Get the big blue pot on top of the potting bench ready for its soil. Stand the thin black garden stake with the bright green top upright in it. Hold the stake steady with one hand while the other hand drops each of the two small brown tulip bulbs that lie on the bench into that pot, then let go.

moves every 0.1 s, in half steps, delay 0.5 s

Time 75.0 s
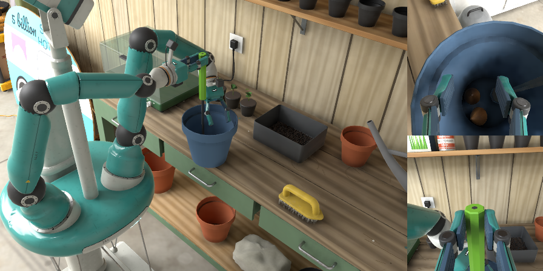C537 R498653550569500572572500431023e394644475 L515720560524572434406500466055e451643561

L466476534513470510500
L463482534513470510500
L463484534512470511500
L472488529509470511500
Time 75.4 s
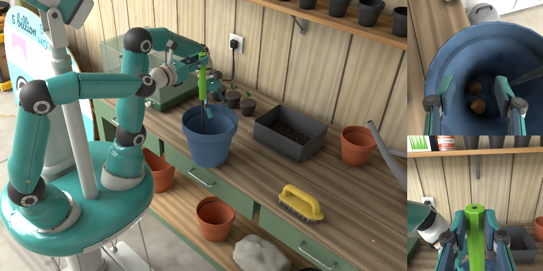C537 R497653550569500572572500431023e394644475 L513713566531574440411500454048e447641556

L483492523508472509500
L490496516506470508500
L496496511505468506500
L499496508504466507500
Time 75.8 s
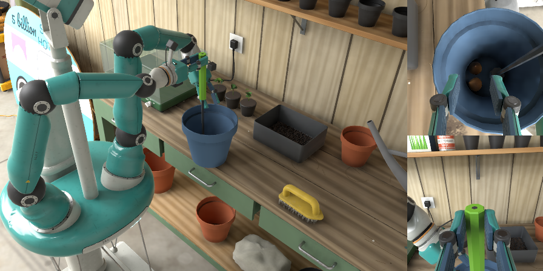C537 R498653550569500572572500431023e394644475 L505708574538581456424501435040e441639545

L499498508504466507500
L502498509504466507500
L502498509502466506500
L504498507502466506500
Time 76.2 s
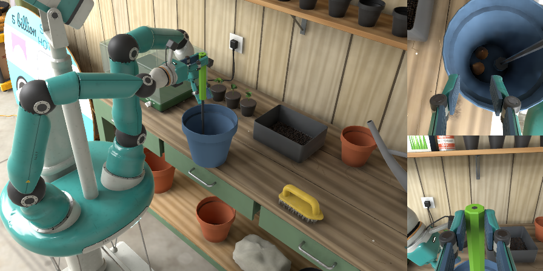C537 R498653550569500572572500431023e394644475 L501707579541586469440500420040e438639538

L502498506501466507500
L504498505499466508500
L504498505499466508500
L504498505501466507500
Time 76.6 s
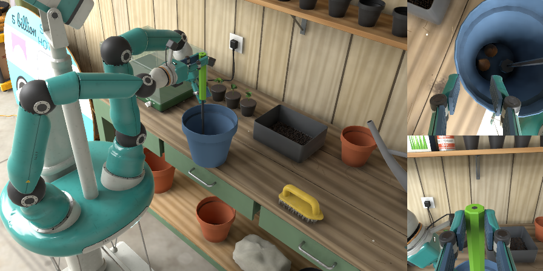C537 R498653550569500572572500431023e394644475 L501706581543589482462500408040e433640535

L504498505501468507500
L503498503500480503500
hold
L500498500500498500500
